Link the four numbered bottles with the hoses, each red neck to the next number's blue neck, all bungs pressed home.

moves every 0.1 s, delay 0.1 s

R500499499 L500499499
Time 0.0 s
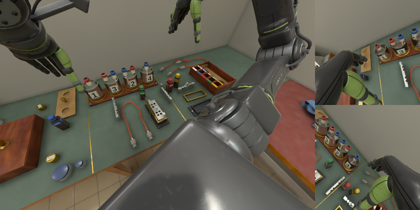C554 R523539356500600500431500572096t515488623i521606624m504606625r487607622l472604602e592543326 L438552310500600499569500427096t515512623i521394624m504394625r487393622l472396602e400518240 E456553

E509499
E532495
E564491
R499498498 E597486
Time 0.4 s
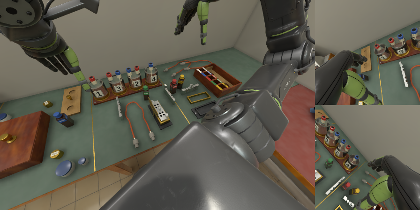C553 R532540354500600499436500577096t515488623i521606624m504606625r487607622l472604602e599543319 L444552315500600499563500422096t515512623i521394624m504394625r487393622l472396602e401518248 E460553

E621482
E634480
E632481
E617483
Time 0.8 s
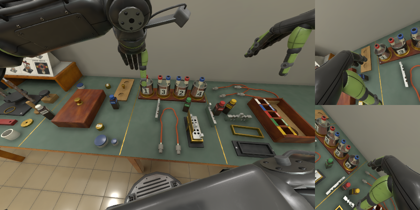C549 R589541321500600500483500599096t515488623i521606624m504606625r487607622l472604602e630545257 L494554330499600500516500401096t515512623i521394624m504394625r487393622l472396602e423520293 E490548

E589487
E554492
hold
R499499500
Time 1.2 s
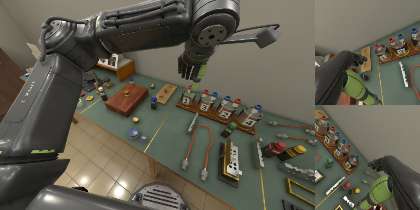C545 R617542281500600500520500598096t515488623i521606624m504606625r487607622l472604602e631546207 L531555325499600500479500402096t515512623i521394624m504394625r487393622l472396602e451521316 E511545

hold
hold
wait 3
R499499501
R501501503502501500500
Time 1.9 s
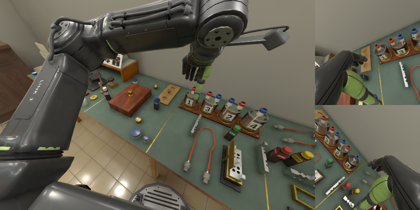C545 R618542279500600500522500598096t515488623i521606624m504606625r487607622l472604602e631546204 L533555324499600500477500403096t515512623i521394624m504394625r487393622l472396602e453521317 E513545

R504503507503502501500
R506505513505503502500
R506507518506504502500e502517510
R505507523507504502500e503520516 Le501500500
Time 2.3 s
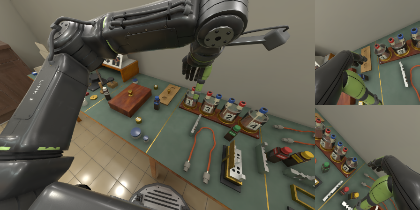C545 R620545284497600505526495597096t515488623i521606624m504606625r487607622l472604602e632550207 L533555324499600500477500403096t515512623i521394624m504394625r487393622l472396602e453521317 E513545

R503506528508503501500e504521522
R499504534509502500500e503519526
R494501538509501499500e502516530
R489497540509500498500e500510534
